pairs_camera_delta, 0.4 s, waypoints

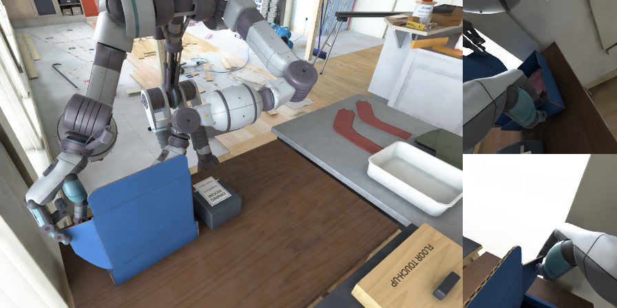R -340 167 592, 20 93 31, -75 34 -57, 0, tips 20 44 153, 25 71 154, 9 56 78. L -204 133 919, 15 87 47, 69 -43 58, 0, tips 22 -42 153, 25 -66 154, 9 -56 79. Base. Camera 736, 3 -79 -61

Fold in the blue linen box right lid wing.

R: position x=-1 y=-3 z=+6 rotation rx=-1.7 ry=+8.7 rz=+3.9 thumb thumb_x=+5 thumb_y=+7 thumb_z=-2 index index_x=+0 index_y=-5 index_z=-2 middle middle_x=+0 middle_y=+0 middle_z=+0 | L: position x=+0 y=+3 z=+3 rotation rx=+0.1 ry=+0.0 rz=-0.1 thumb thumb_x=+4 thumb_y=-11 thumb_z=-3 index index_x=+2 index_y=+10 index_z=-3 middle middle_x=+0 middle_y=+0 middle_z=+0 | base forward=+0 left=+0 turn_left=+0.0
